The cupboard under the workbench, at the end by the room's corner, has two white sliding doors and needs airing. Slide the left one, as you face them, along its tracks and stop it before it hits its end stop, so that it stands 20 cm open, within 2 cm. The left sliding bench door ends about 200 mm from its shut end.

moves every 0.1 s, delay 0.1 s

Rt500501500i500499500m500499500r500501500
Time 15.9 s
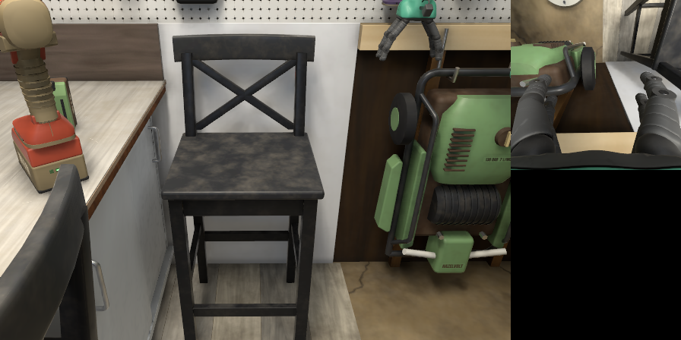C528 R603565537500600500400500499126t518426647i518574647m482574647r482426647e614504514

R496500497500502501500t500509500i500491500m500491500r500509500
R490500491500504502500t500512500i500488500m500488500r500512500
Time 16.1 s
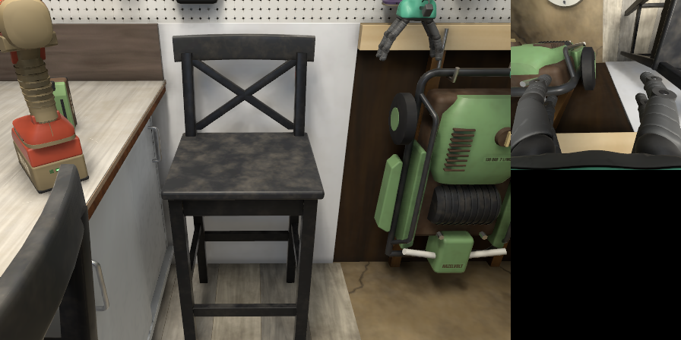C528 R603565537500600500400500500126t518427647i518573647m482573647r482427647e614504514

R483500484500508503500t500511500i500489500m500489500r500511500
R475500477500511505500t500508499i500490499m500490499r500510499
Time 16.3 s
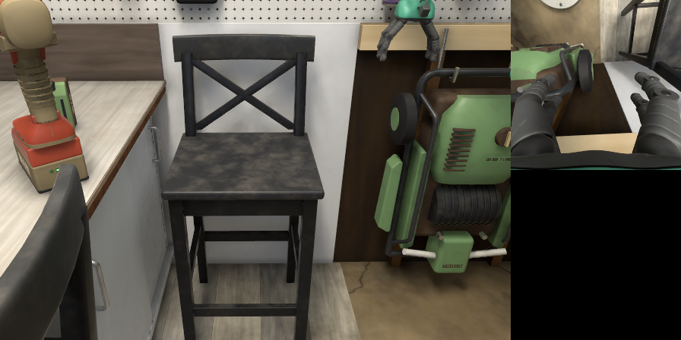C528 R599565533497600500400497506109t518438647i518562647m482562647r482438647e612504511

R468499471499514506500t500506500i500489500m500489500r500511500
R464499467499516507500t500505500i500489500m500489500r500511500
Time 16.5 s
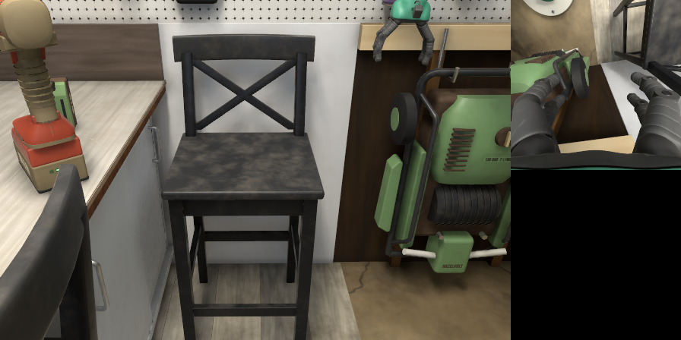C528 R594565528494600500401494514101t518441647i518558647m482558647r482442647e611504508

R462499466499517507500t500506500i500488500m500488500r500512500
R462498465498517508500t500507500i500489500m500489500r500511500
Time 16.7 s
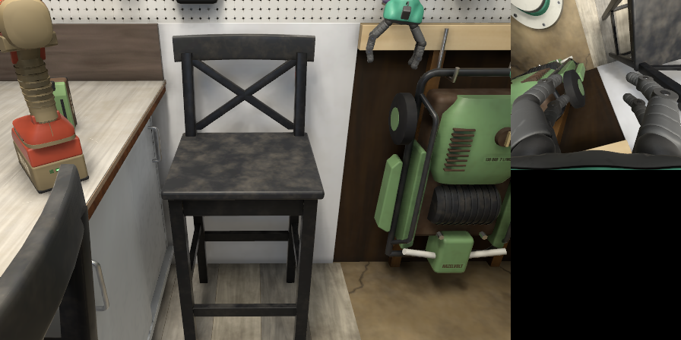C528 R586565521489599501404489526091t518444647i518551647m482551647r482449647e607504501

R461498465497517508500t500508500i500489500m500489500r500511500
R462497466497517508500t500508500i500488500m500488500r500512500
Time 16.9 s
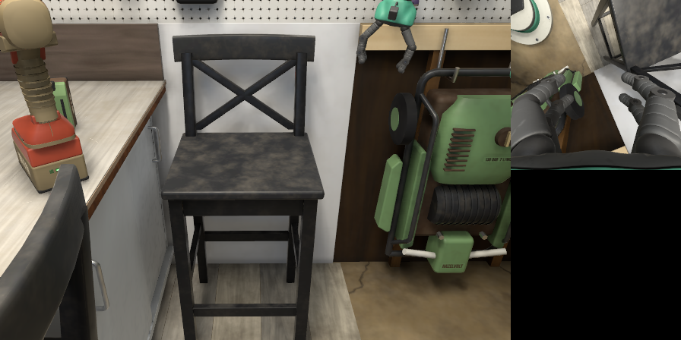C528 R577564513484599501409485539080t518449647i518544647m482544647r482456647e603504494

R462497466496516508500t500509500i500488500m500488500r500512500
R462496465496516508500t500509500i500488500m500488500r500512500
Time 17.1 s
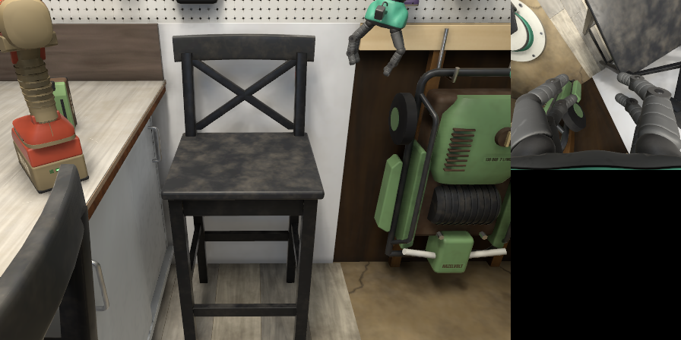C528 R568564506478598501416481550068t518454647i518537647m482537647r482463647e599504488

R461496466496517508500t500509500i500488500m500488500r500512500
R462495466495517508500t500512500i500494500m500494500r500506500
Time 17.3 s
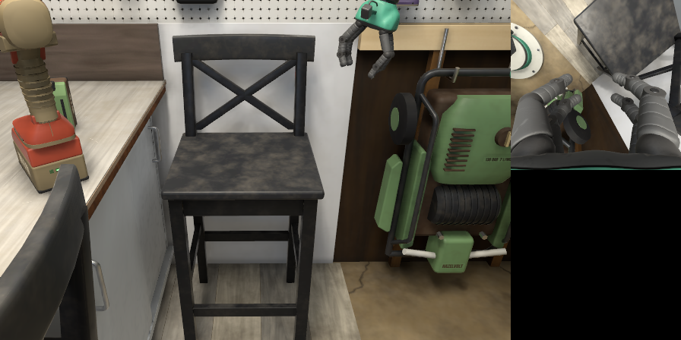C528 R557563496472596502426477564052t518461647i518529647m482529647r482471647e593504478

R462495466494516508500t500512500i500494500m500494500r500506500
R462495466494515508500t500512500i500496500m500496500r500504500
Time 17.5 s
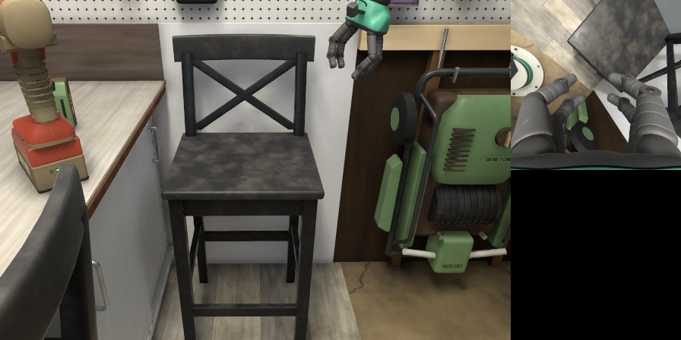C528 R551562490468595502434476571043t518467647i518526647m482526647r482474647e591504474

R462494466494516508500t500503499i500493498m500493498r500507498
R462494465493516508500t500511496i500480493m500480493r500520493
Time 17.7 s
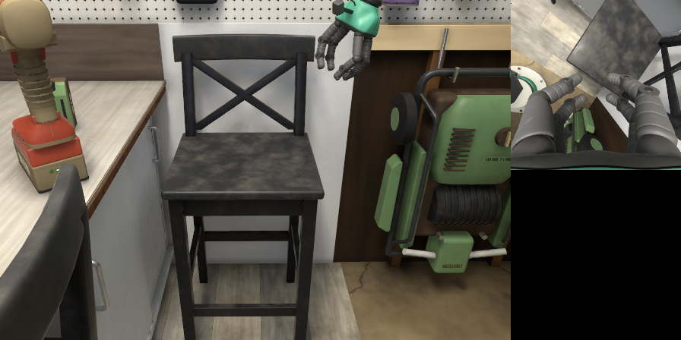C528 R542561483463593502444476579033t518474647i518523647m482523647r482477647e586504468

R462493465493515508500t500503499i500496499m500496499r500504499
R462493466493515508500t500510498i500491497m500491497r500509497
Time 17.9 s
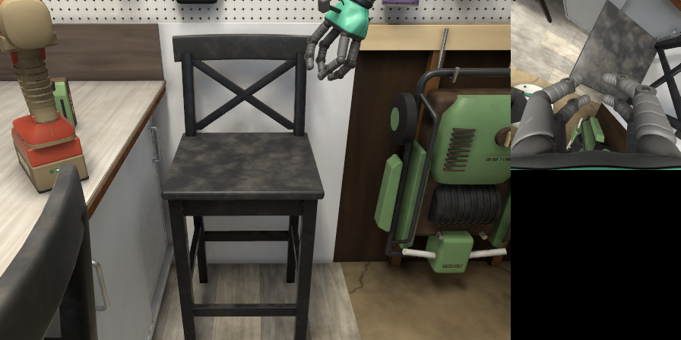C528 R533559475458591502456477587019t518478645i518513643m482513643r482487643e582504462

R462493466492515508500t500499502i500510503m500510503r500490503
R461492466491515508500i500509503m500509503r500491503
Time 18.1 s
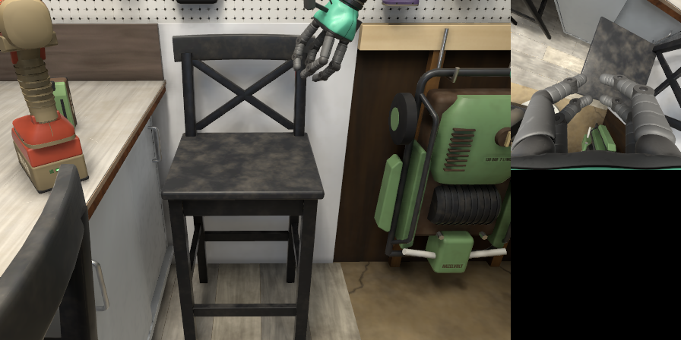C528 R525558467453588503468480592015t518481645i518512643m482512643r482488643e577504456

R462492466491515508500t500496502
R462491466491514508500
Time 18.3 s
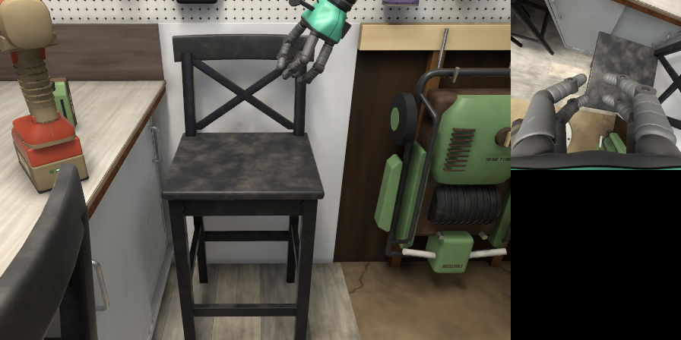C528 R514556457447585503483486597026t518479646i518521646m482521646r482479646e570504447

R462491466490514508500
R462491466490514508500
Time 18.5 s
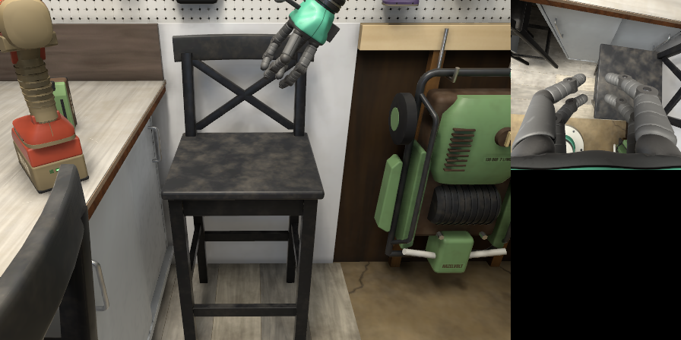C528 R507554452443582503491490599028t518478647i518522647m482522647r482478647e567504444

R461492465492510507500
R461495465495505504500
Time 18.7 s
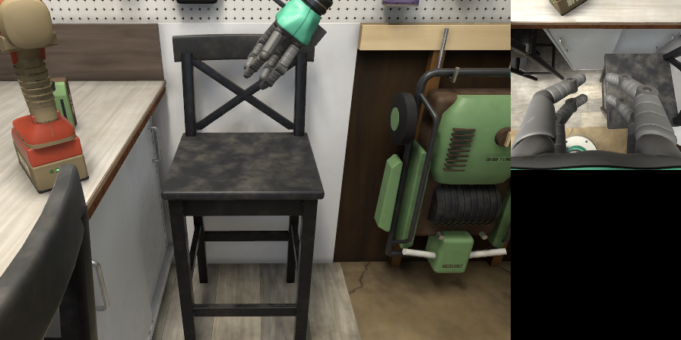C528 R499552444439579503502497600028t518478647i518522647m482522647r482478647e562504437

R460498465
R460499465
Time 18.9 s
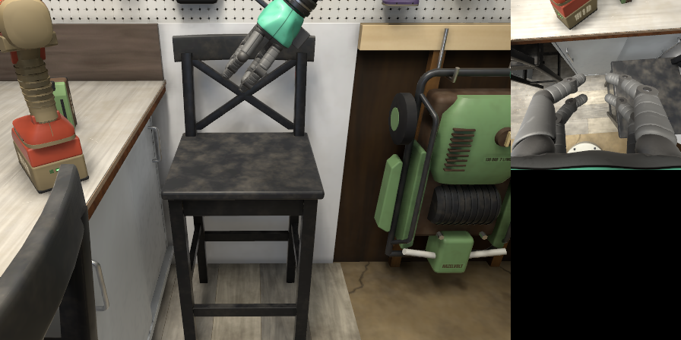C528 R490552436438578503505500600028t518478647i518522647m482522647r482478647e555504431

R461500465500500500500
R461500466
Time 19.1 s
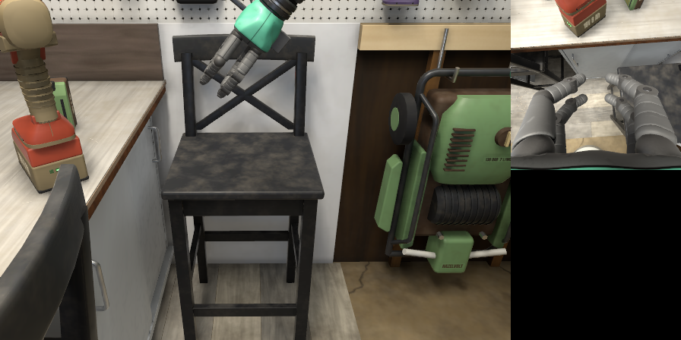C528 R481552428438578503505500600028t518478647i518522647m482522647r482478647e546504425

R460500465
R460500465
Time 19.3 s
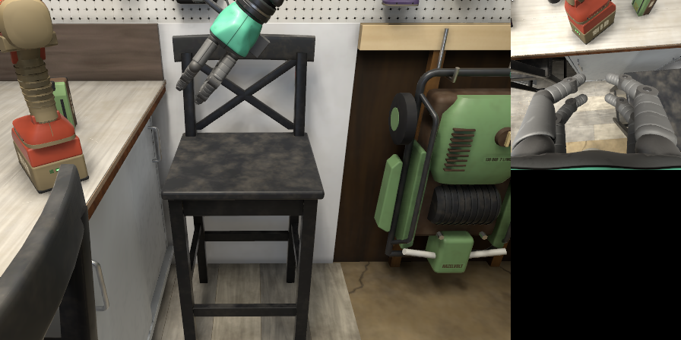C528 R472552421438578503505500600028t518478647i518522647m482522647r482478647e538504419

R461499466
R462499466
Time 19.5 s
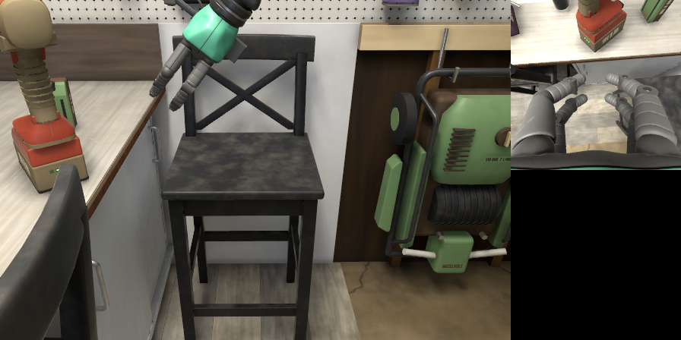C528 R461552411438578503505500600028t518478647i518522647m482522647r482478647e525504409

R467500470
R473500476
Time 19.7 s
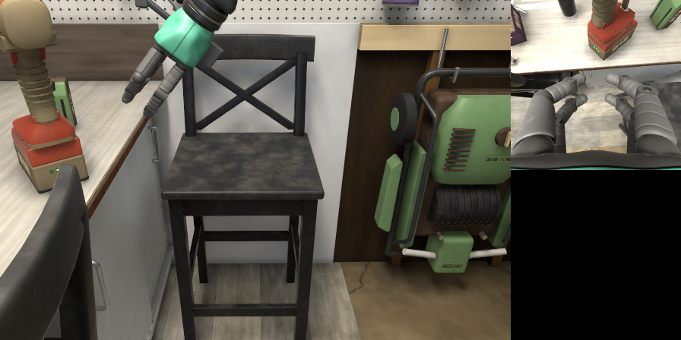C528 R455552405438578503505500600028t518478647i518522647m482522647r482478647e520504406

R480499483
R487499488
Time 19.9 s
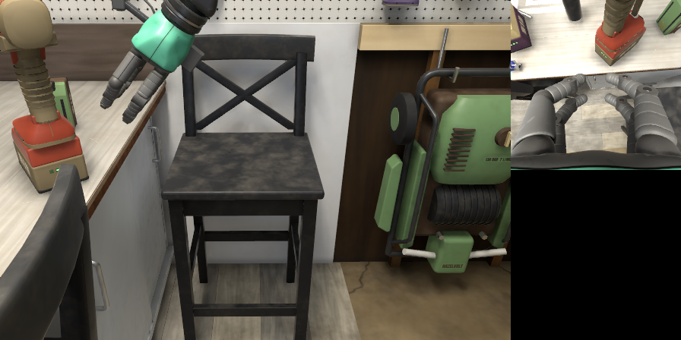C528 R450552400438578503505500600028t518478647i518522647m482522647r482478647e514504401

R493500493
hold
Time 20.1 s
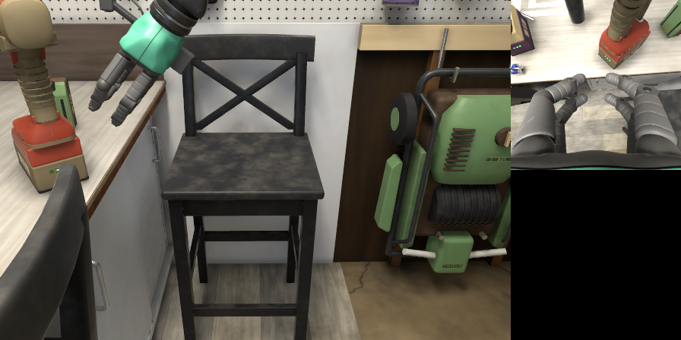C528 R447552398438578503505500600028t518478647i518522647m482522647r482478647e511504398

hold
hold
hold
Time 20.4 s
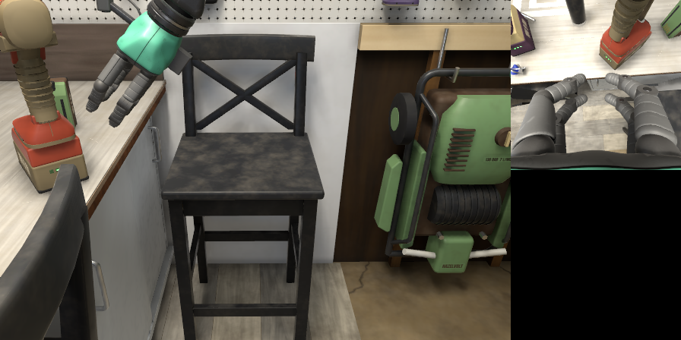C528 R447552398438578503505500600028t518478647i518522647m482522647r482478647e510504398

hold
R500503500e501503500
R500508500e500508500
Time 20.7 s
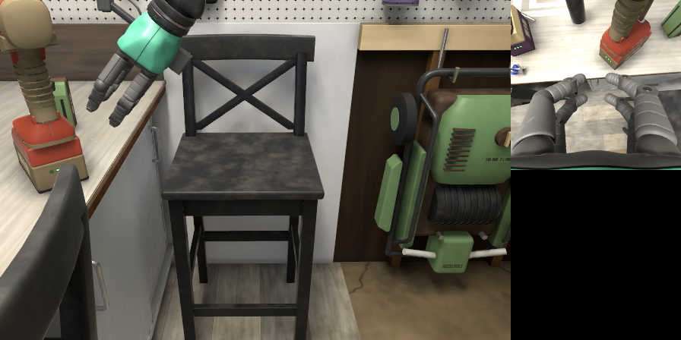C528 R447552398438578503505500600028t518478647i518522647m482522647r482478647e510504398

R500514500e500514500
R500519500e500518500
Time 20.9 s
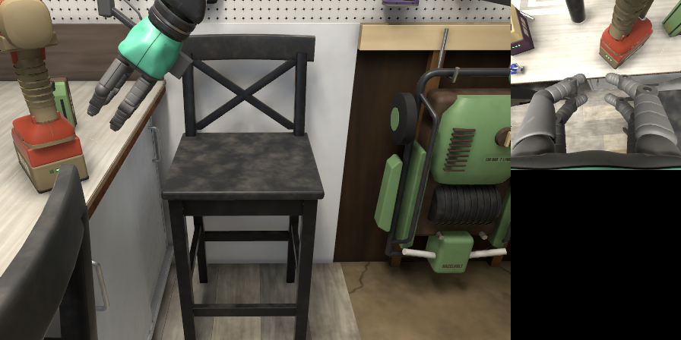C528 R447555398438578503505500600028t518478647i518522647m482522647r482478647e510507398

R500523500e499521500
R500527500e497522500
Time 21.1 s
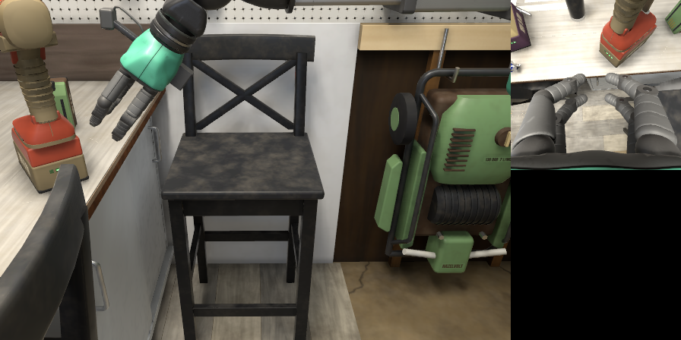C528 R447560398438578503505500600028t518478647i518522647m482522647r482478647e510512398

R500528500e497522500
R500527500e498522500
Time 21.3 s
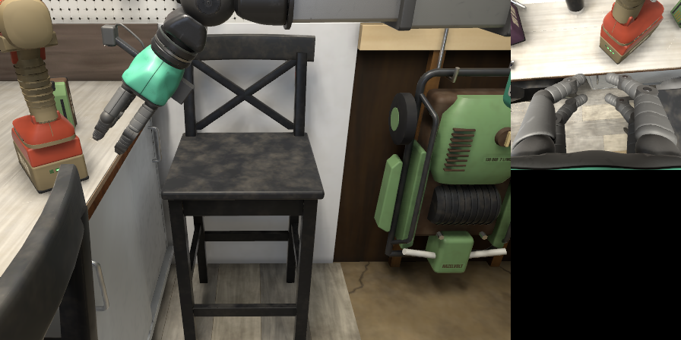C528 R447564398439579503505500600028t518478647i518522647m482522647r482478647e510514398

R500525500e499521500
R500524500e500521500
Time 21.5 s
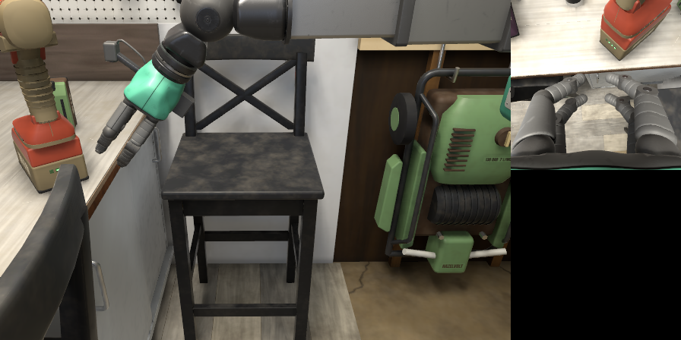C528 R447569398439579503505500600028t518478647i518522647m482522647r482478647e509519398

R500526500e499521500
R500526500e499521500
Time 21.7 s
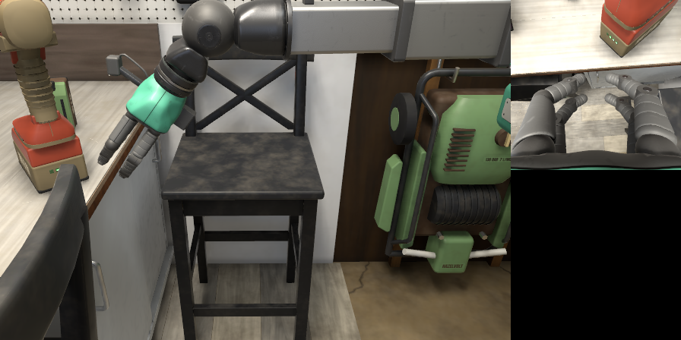C528 R447574398439579503505500600028t518478647i518522647m482522647r482478647e510524398

R500525500e499521500
R500526500e499521500
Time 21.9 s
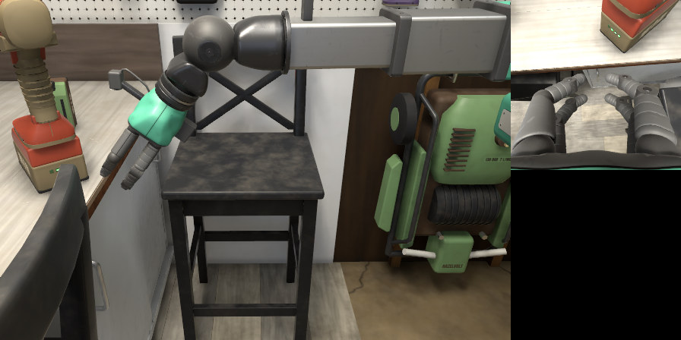C528 R447579398439579503505500600028t518478647i518522647m482522647r482478647e509529398

R500525500e499521500
R500525500e500521500
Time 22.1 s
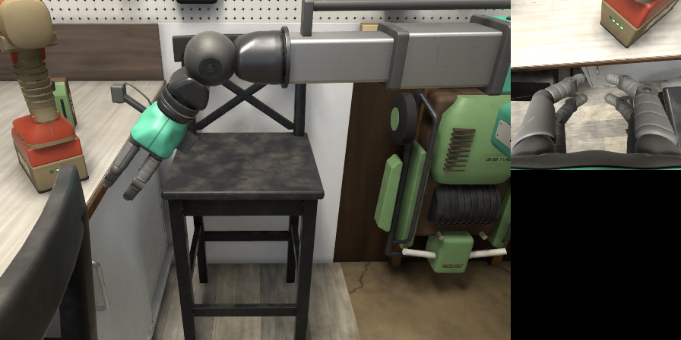C528 R447584398439579503505500600028t518478647i518522647m482522647r482478647e509534398

R500525500e500521500
R500525500e499522500
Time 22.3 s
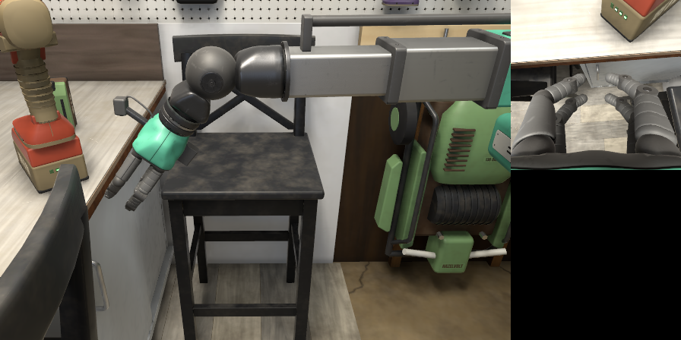C528 R447589398439579503505500600028t518478647i518522647m482522647r482478647e510539398

R500526500e499521500
R500525500e499521500
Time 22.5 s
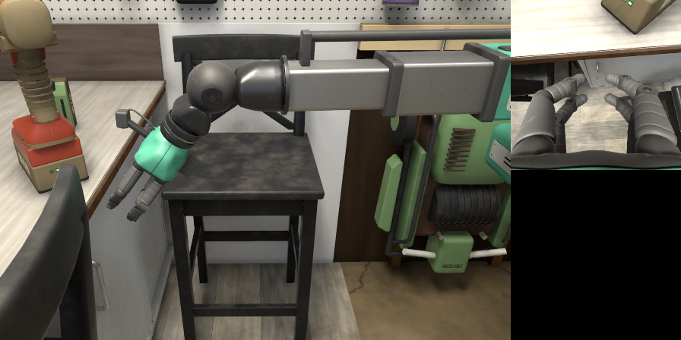C528 R447594398439579503505500600028t518478647i518522647m482522647r482478647e510544398

R500523500e501522500
R500518500e503520500
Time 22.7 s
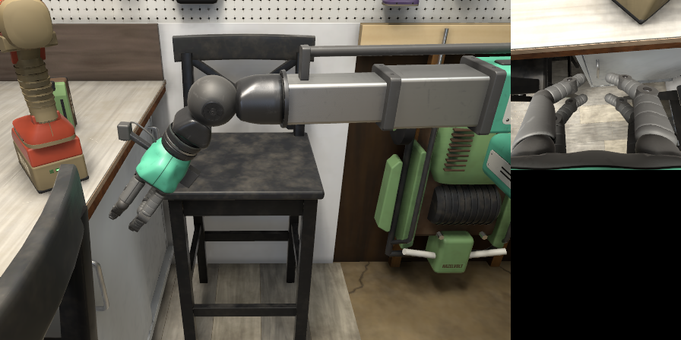C528 R447599398439579503505500600028t518478647i518522647m482522647r482478647e510549398

R500511500e502513500
R500504500e501505500
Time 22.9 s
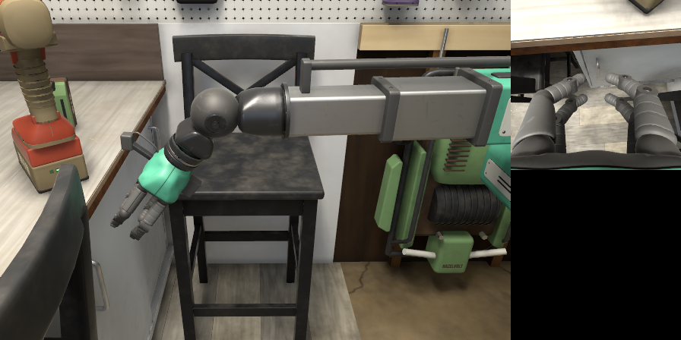C528 R447603398438578503505500600028t518478647i518522647m482522647r482478647e510554398

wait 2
R500501500
R500505500e500505500
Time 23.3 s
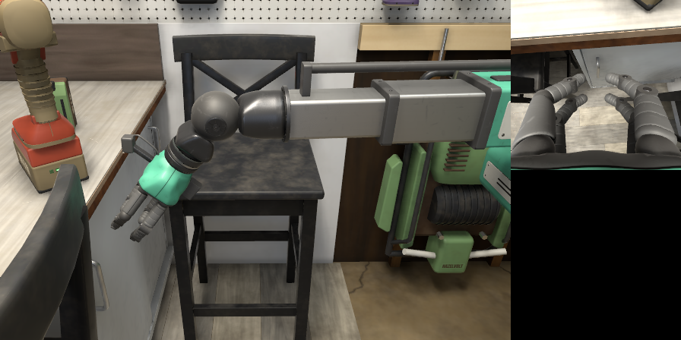C528 R447603398437578503505500600028t518478647i518522647m482522647r482478647e510555398

R500510500e500510500
R500515500e500515500
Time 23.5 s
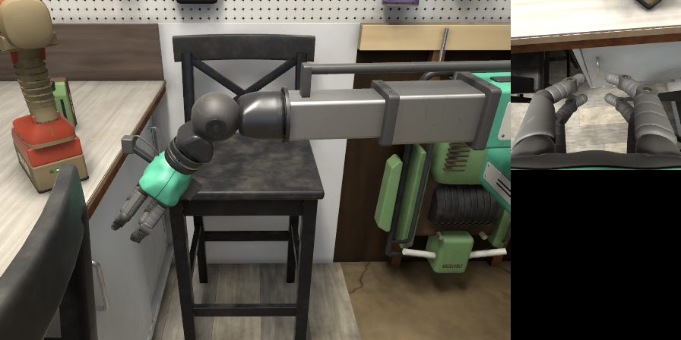C528 R447604398438578503505500600028t518478647i518522647m482522647r482478647e510556398

R500520500e499519500
R500525500e498521500
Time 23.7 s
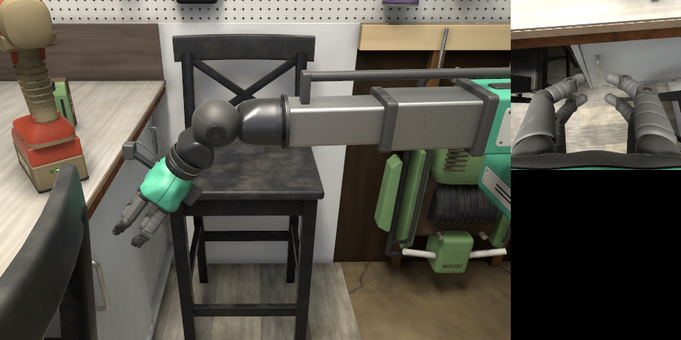C528 R447607398438578503505500600028t518478647i518522647m482522647r482478647e510559398

R500529500e496522500
R500527500e497522500
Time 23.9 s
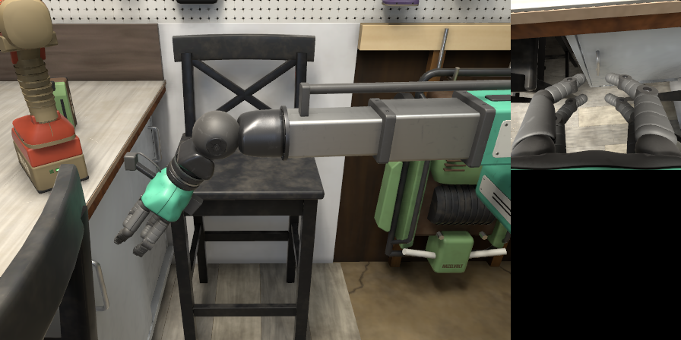C528 R447612398438578503505500600028t518478647i518522647m482522647r482478647e510564398

R500525500e499521500
R500525500e500521500
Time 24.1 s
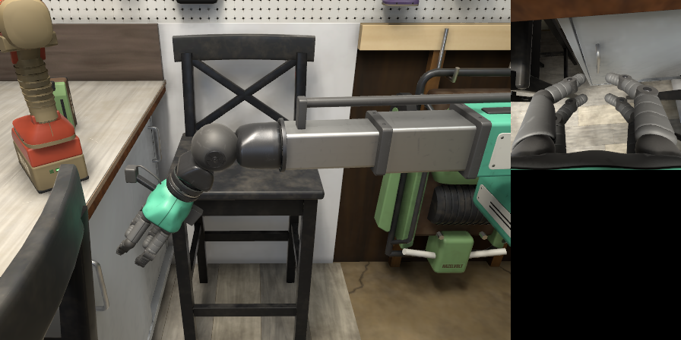C528 R447619398439579503505500600028t518478647i518522647m482522647r482478647e510572398

R500525500e499521500
R500525500e500521500
